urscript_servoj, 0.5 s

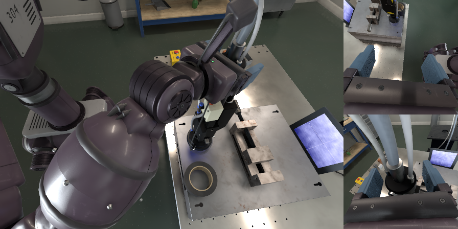R joints 37 65 -2 116 -118 40 13, 692 -309 571, 85 48 -21, 49 -87 -1, 80. L joints 60 48 -8 118 -81 83 -28, 574 125 592, 9 -82 -57, -99 0 -16, 94. Torso joints 185. Camera 536 -528 774, 8 51 -86, 99 -16 0
servoj([0.6499, 1.1353, -0.0361, 2.0234, -2.0598, 0.6937, 0.2310]) # right
rq_move(38) # right
servoj([1.0402, 0.8438, -0.1383, 2.0542, -1.4122, 1.4461, -0.4945]) # left
rq_move(0) # left
set_torso([0.185])

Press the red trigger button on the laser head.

servoj([0.6831, 1.1420, -0.0196, 1.8509, -1.3290, 0.7549, -0.4834]) # right
rq_move(14) # right
servoj([1.0424, 0.8443, -0.1380, 2.0549, -1.4117, 1.4465, -0.4929]) # left
